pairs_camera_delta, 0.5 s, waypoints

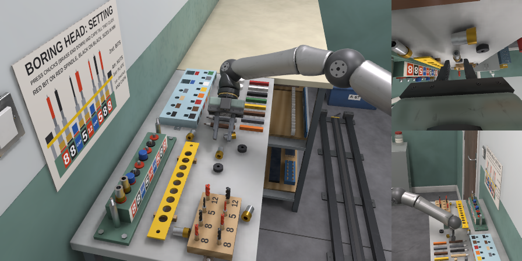R 83 19 1076, -16 96 -23, 98 11 -18, 33. Base. Camera 1515, -2 -81 -59

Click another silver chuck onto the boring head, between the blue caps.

position x=-4 y=+31 z=+2
